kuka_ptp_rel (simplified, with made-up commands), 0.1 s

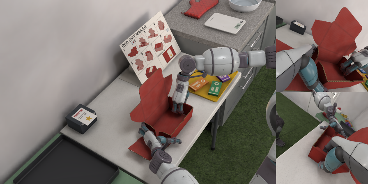R joints 47 34 -47 89 75 -74 -61, 613 -114 34, 1 -7 -100, -7 100 -7, 7, tips 22 43 153, 30 70 153, 6 69 153. L joints 19 33 -30 93 86 -25 13, 615 69 35, 2 -89 -45, -100 -2 0, 119, tips 20 44 131, 29 -161 130, 6 -152 140. Torso joints 539. Base. Camera 22 942 1338, 46 -55 -69, -81 -58 -8

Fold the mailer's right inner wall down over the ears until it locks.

R: GRIP(0.0)
L: PTP_REL {A1 -0.04, A2 0.16, A3 0.12, A4 0.11, A5 0.14, A6 -0.09, A7 -0.01}
SET_base({forward -0.2, left -0.2, turn_left -0.04})
